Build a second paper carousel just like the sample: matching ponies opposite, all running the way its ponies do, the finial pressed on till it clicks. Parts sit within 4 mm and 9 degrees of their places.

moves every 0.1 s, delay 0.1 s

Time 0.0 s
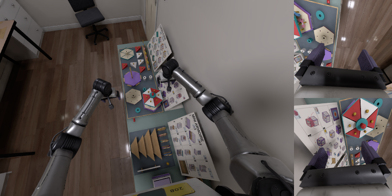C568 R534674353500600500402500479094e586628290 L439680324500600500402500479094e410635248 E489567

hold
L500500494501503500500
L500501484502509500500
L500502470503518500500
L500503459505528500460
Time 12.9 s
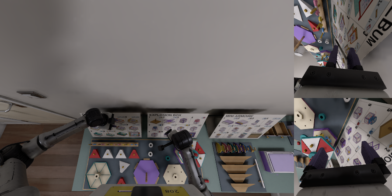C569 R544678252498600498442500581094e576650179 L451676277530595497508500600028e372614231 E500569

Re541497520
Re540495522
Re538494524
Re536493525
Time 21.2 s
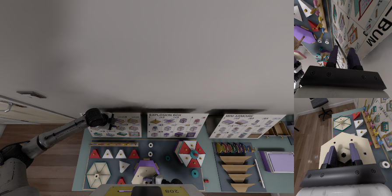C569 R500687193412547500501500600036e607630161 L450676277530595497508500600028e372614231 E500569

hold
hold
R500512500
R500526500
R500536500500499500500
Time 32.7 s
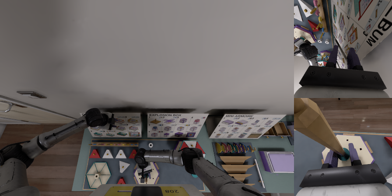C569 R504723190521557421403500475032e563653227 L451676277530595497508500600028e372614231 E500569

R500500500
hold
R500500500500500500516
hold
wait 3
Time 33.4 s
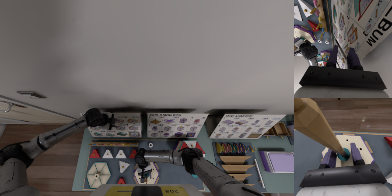C568 R504723190521557421403500475046e564653227 L451676277530595497508500600028e372615231 E500569

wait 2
R499497502
R499493507500501500500
R500492516500506500500
R503493526500514500504e522496511
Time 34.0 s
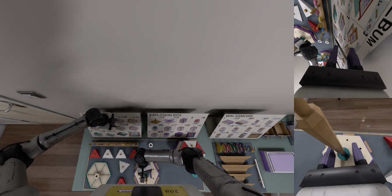C569 R503721192519557420403500476048e566652229 L450676277530595497508500600028e372614231 E500569

R507496537500526500500e537495509
R510499545500536500500
R511503549500539500500
R511507547500537500500
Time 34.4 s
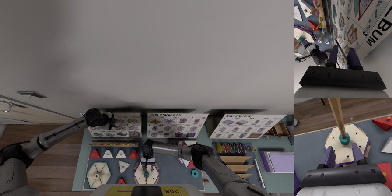C568 R506719206491558419401500511048e579651231 L451676277530595497508500600028e372614231 E500569

R508510536500527500500
R506511523500516500500
R502509510500507500500
R501506503500502500500
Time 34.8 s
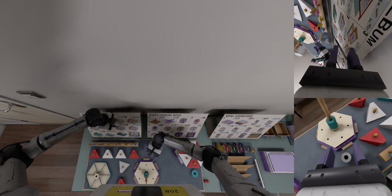C568 R509723222460558429413500549052e589649228 L451676277530595497508500600028e372614231 E500569

hold
hold
hold
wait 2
R500506500
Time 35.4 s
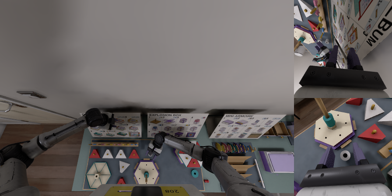C568 R510724223459558429414500550052e588649228 L451676277530595497508500600028e372614231 E500569

R499511500
R499514500
R499514501
R500512501
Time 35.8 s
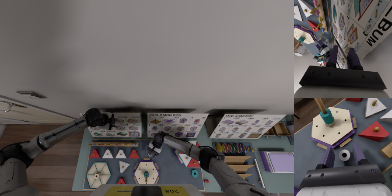C569 R510730223459558429414500550052e584650228 L451676277530595497508500600028e372614231 E500569

R500510500
R500507500
R500504500
R500502500
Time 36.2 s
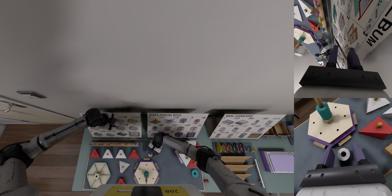C569 R509733223459558429414500550052e581651228 L451676277530595497508500600028e372614231 E500569

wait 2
R500500500500500500460
R500500500500500500460
R500500500500500500460
hold
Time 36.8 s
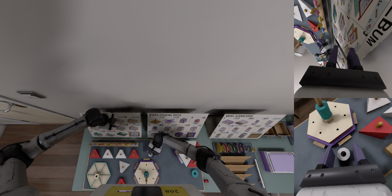C568 R510733223459558429414500550050e581651227 L451676277530595497508500600028e372614231 E500569

R500500500500500500460
R500500500500500500464
hold
hold
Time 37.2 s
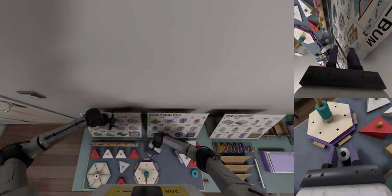C568 R510733223459558429414500550032e581651227 L451676277530595497508500600028e372614231 E500569

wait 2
R500497500
R500494500
R500489500
R500484500
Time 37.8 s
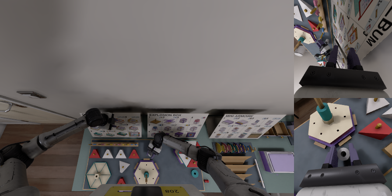C568 R509732223459558430414500550032e582651227 L451676277530595497508500600028e372614231 E500569

R500475499e519494503
R499465497
R499454492
R497447484
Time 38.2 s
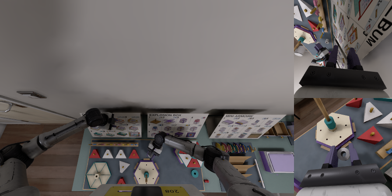C568 R509719222459558430414500550032e590649228 L451676277530595497508500600028e372614231 E500569

R495446477
R493448472
R491451466
R491454461
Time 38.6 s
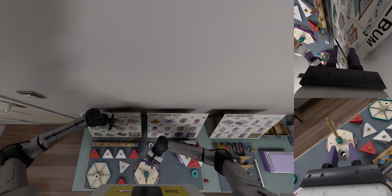C568 R507696212459558430414500550032e601645225 L451676277530595497508500600028e372614231 E500569

R490460458
R490468459
R491481466
R494493476e497502491
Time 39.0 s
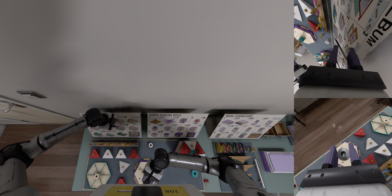C568 R503681195459558430414500550032e603645218 L451676277530595497508500600028e372614231 E500569

R497503488
R499509497
R500511500
R500510500
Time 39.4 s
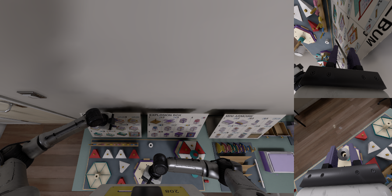C568 R502683190459558429414500550032e602646215 L451676277530595497508500600028e372615231 E500569

R500509500
R500508500
R500507500
R500506501
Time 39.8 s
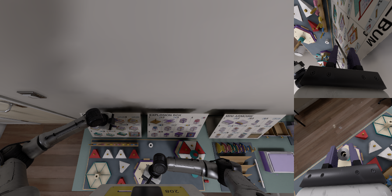C569 R502686190459558429414500550032e601646215 L451676277530595497508500600028e372615231 E500569

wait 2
R500500500
hold
R500502500
R500510500
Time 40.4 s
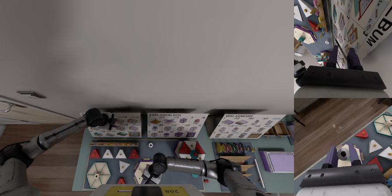C568 R502688190459558429414500550032e601647215 L451676277530595497508500600028e372615231 E500569

R500520500
R500530500
R500536500
R500538500
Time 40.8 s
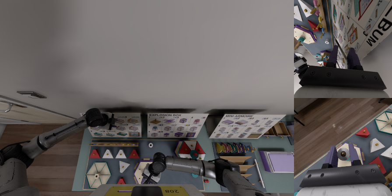C568 R502698190459557429414500550032e598648214 L451676277530595497508500600028e372615231 E500569

R500536500
R500531500
R500525500
R500516500
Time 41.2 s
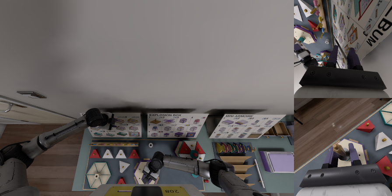C568 R502712190459557429414500550032e593650213 L451676277530595497508500600028e372615231 E500569

R500508500
hold
hold
R500500501500500500516
hold
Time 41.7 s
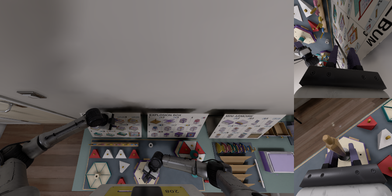C568 R502715190459558429414500550032e592650213 L451676277530595497508500600028e372615231 E500569

hold
hold
hold
hold
